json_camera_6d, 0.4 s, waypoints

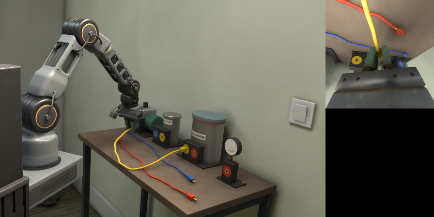R -138 79 1514, 3 91 41, -88 -17 44, 15. Base. Camera 530, 8 -97 -23
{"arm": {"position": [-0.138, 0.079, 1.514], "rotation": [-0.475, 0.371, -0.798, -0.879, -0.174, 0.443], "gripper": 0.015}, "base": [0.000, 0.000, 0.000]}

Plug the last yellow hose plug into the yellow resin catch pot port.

{"arm": {"position": [-0.084, 0.096, 1.501], "rotation": [-0.711, 0.310, -0.631, -0.699, -0.211, 0.684], "gripper": 0.000}, "base": [0.001, 0.000, 0.001]}
